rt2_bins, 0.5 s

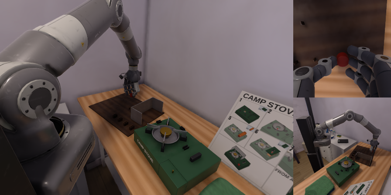R 751 -107 68, 3 3 -100, 76 65 5, 25, tips 0 -23 176, 30 20 177, 0 25 179, -30 20 177. Base. Camera -157 -255 508, 89 4 -46, 8 -100 5

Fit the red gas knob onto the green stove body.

0 94 115 179 128 128 128 238 128 128 128 128 128 128 128 128 128 128 128 128 128 128 128
